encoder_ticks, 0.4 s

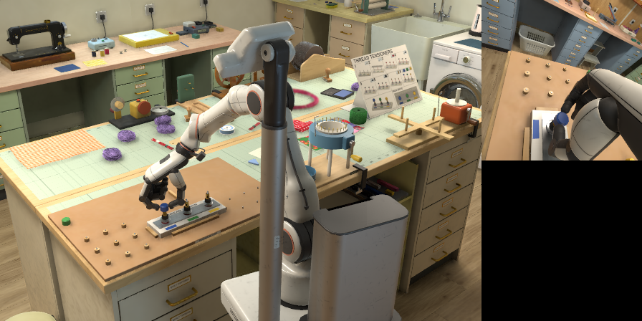R joints -10 19 106 30 63 -110, 545 228 82, -12 3 -99, 24 97 0, 13, tips 24 42 155, 25 91 157, 9 62 105, -14 57 94, -31 55 85. Torso joints 516. Base. Camera -973 645 1042, 81 -37 -45, -41 -91 0
1937,2267,3259,2384,2769,801,13,24,42,155,25,91,157,9,62,105,-14,57,94,-31,55,85,516,0,0,2048

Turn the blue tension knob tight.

1920,2175,3387,2514,2533,1045,0,26,56,149,27,77,150,9,62,98,-14,57,88,-29,57,79,516,0,0,2048
